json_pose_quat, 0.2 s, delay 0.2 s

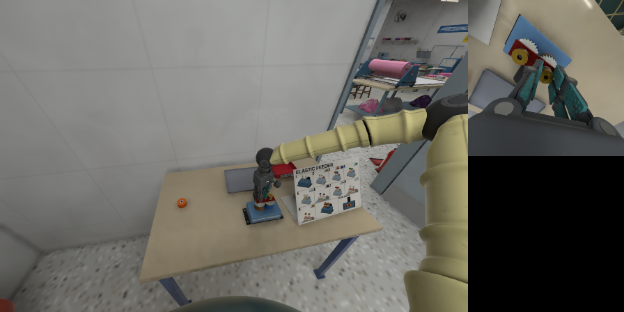R 651 -156 167, 0 0 -100, -50 87 0, 22. Camera 138 -4 783, 81 -3 -59, -4 -100 0
{"arm": {"position": [0.651, -0.156, 0.167], "rotation": [0.001, -0.259, 0.966, -0.001], "gripper": 0.022}}

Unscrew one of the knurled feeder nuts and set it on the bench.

{"arm": {"position": [0.650, -0.148, 0.185], "rotation": [0.001, -0.192, 0.981, 0.000], "gripper": 0.012}}
